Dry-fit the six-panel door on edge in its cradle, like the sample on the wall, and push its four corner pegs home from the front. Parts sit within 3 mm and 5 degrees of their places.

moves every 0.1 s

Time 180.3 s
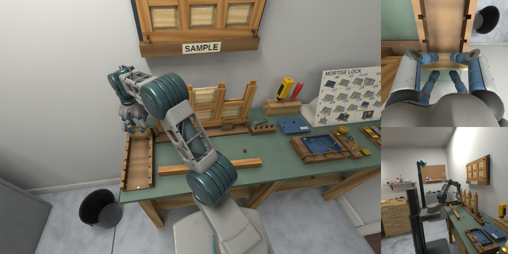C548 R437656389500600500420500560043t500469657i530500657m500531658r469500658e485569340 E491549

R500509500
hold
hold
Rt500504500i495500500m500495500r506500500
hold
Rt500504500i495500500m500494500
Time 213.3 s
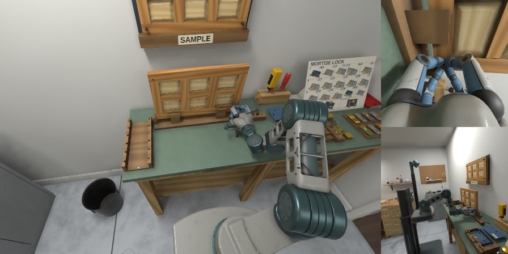C548 R564660427486510598569429517009t500485658i514500656m500513656r485500658e587593346 E491549

Rt500495499i508500501m500508501r494500499
Rt500495500i509500502m500509502r495500500
Rt500498500i510500503m500510503r498500500
R501500497t500500501i510500504m500510504
R503498485i510500504r498500501
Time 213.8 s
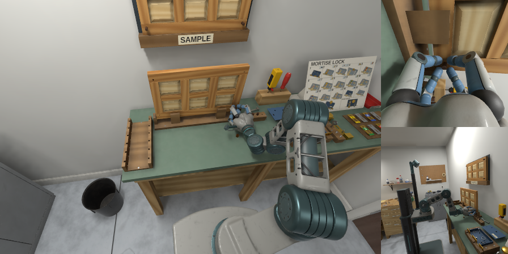C548 R564660426485510598569429517023t500480657i523500657m500522657r480500657e587593345 E491549

R505497477497500500500t500500499i503500501m500502501r500500501
R508496481491500499500t500505497i490500496m500490496r508500497
R511497490486500497500t500500501i496500499m500496499r500500501
R512497496482500497500t500502500i495500498m500495498r504500498
R513497499481500497500t500506497i491500495m500490495r509500495
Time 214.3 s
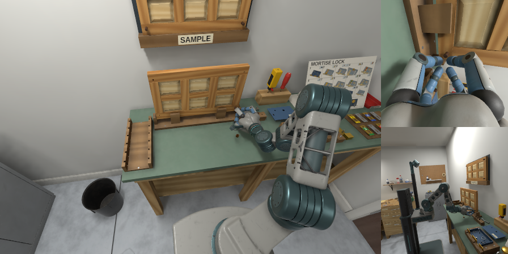C548 R570659419486531594566433532017t500482657i519500656m500518656r484500656e589577341 E491549

R512498501480500497500t500499500i500500501m500502501r497500501
R513498502480500497500
R514497502480501497500i505500504
R514496503480501496500
R513495504480501496500
